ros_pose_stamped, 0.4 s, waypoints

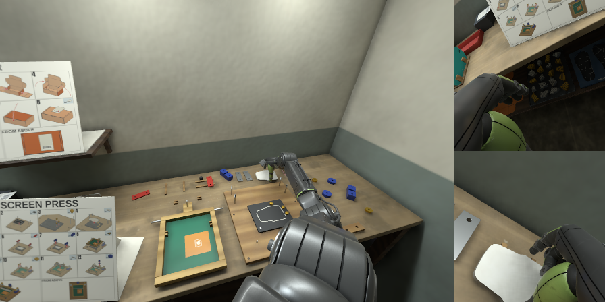R 311 -795 831, 13 -10 -99, 68 -72 16, 55, tips 15 -1 125, 15 93 126, 6 44 72, -10 40 64, -21 39 58. L 330 357 969, 0 -1 -100, -91 42 0, 96, tips 15 12 123, 21 -106 124, 4 -106 125, -13 -107 122, -28 -104 102. Base. Head -54 31. Camera 72 -74 1419, 50 -69 -52, -81 -58 0
right_pose: {position: {x: 0.3113, y: -0.7948, z: 0.8313}, orientation: {x: 0.926, y: 0.368, z: 0.040, w: 0.070}}
right_gripper: {position: 0.0549}
right_thumb: {thumb_x: 0.0150, thumb_y: -0.0013, thumb_z: 0.1253}
right_index: {index_x: 0.0149, index_y: 0.0934, index_z: 0.1258}
right_middle: {middle_x: 0.0062, middle_y: 0.0437, middle_z: 0.0715}
right_ring: {ring_x: -0.0097, ring_y: 0.0403, ring_z: 0.0638}
right_little: {little_x: -0.0214, little_y: 0.0391, little_z: 0.0577}
left_pose: {position: {x: 0.3301, y: 0.3566, z: 0.9695}, orientation: {x: 0.539, y: -0.843, z: 0.001, w: 0.003}}
left_gripper: {position: 0.0960}
left_thumb: {thumb_x: 0.0150, thumb_y: 0.0120, thumb_z: 0.1231}
left_index: {index_x: 0.0211, index_y: -0.1056, index_z: 0.1242}
left_middle: {middle_x: 0.0040, middle_y: -0.1062, middle_z: 0.1253}
left_ring: {ring_x: -0.0126, ring_y: -0.1069, ring_z: 0.1215}
left_little: {little_x: -0.0282, little_y: -0.1044, little_z: 0.1022}
base: {forward: 0.0000, left: 0.0000, turn_left: 0.000}
head: {pan: -0.949, tilt: 0.549}

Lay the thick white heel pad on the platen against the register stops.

right_pose: {position: {x: 0.3123, y: -0.7934, z: 0.8210}, orientation: {x: 0.925, y: 0.373, z: 0.040, w: 0.067}}
right_gripper: {position: 0.0576}
right_thumb: {thumb_x: 0.0150, thumb_y: -0.0012, thumb_z: 0.1243}
right_index: {index_x: 0.0149, index_y: 0.0944, index_z: 0.1257}
right_middle: {middle_x: 0.0059, middle_y: 0.0436, middle_z: 0.0739}
right_ring: {ring_x: -0.0097, ring_y: 0.0401, ring_z: 0.0660}
right_little: {little_x: -0.0211, little_y: 0.0390, little_z: 0.0598}
left_pose: {position: {x: 0.3303, y: 0.3563, z: 0.9695}, orientation: {x: 0.539, y: -0.843, z: 0.001, w: 0.003}}
